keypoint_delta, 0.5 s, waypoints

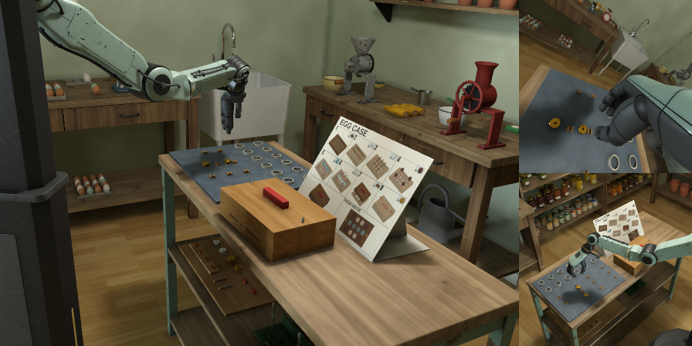R -95 516 1744, 1 100 0, -10 0 99, 33, tips 19 30 149, 31 82 150, 8 83 150, -13 48 80. Base. Camera 674, 1 37 93, 100 -4 0

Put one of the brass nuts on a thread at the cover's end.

R497592508504500496497500504t500500500i500500500m500500500r500500500
